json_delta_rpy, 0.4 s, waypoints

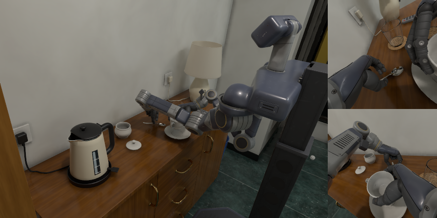R 435 -2 890, -9 76 -65, 99 11 -1, 77, tips 15 1 125, 21 93 125, 4 93 126, -12 90 122, -28 91 109. L 590 2 829, -9 -10 -99, -45 89 -4, 18, tips 15 -31 123, 24 -65 125, 6 -64 125, -10 -40 65, -21 -39 59. Camera -128 932 1529, 51 -72 -47, -79 -61 8

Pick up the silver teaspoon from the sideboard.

{"right": {"position": {"x": 0.0, "y": 0.3, "z": -0.2}, "rotation": {"roll": 0.4, "pitch": -0.7, "yaw": -0.5}, "grip": 0.65, "thumb": {"thumb_x": 1.3, "thumb_y": 12.5, "thumb_z": 0.5}, "index": {"index_x": -0.2, "index_y": -11.4, "index_z": 0.9}, "middle": {"middle_x": 0.1, "middle_y": -0.4, "middle_z": 0.0}, "ring": {"ring_x": 0.0, "ring_y": -0.4, "ring_z": 0.0}, "little": {"little_x": -0.4, "little_y": 1.4, "little_z": -0.6}}, "left": {"position": {"x": 0.0, "y": 0.0, "z": -14.0}, "rotation": {"roll": -0.1, "pitch": -0.2, "yaw": 1.0}, "grip": 0.06, "thumb": {"thumb_x": 0.4, "thumb_y": -5.4, "thumb_z": -1.1}, "index": {"index_x": -0.6, "index_y": 2.7, "index_z": -0.5}, "middle": {"middle_x": 0.0, "middle_y": 2.8, "middle_z": -0.8}, "ring": {"ring_x": 0.0, "ring_y": 0.2, "ring_z": -1.0}, "little": {"little_x": 0.6, "little_y": 0.0, "little_z": -1.4}}}
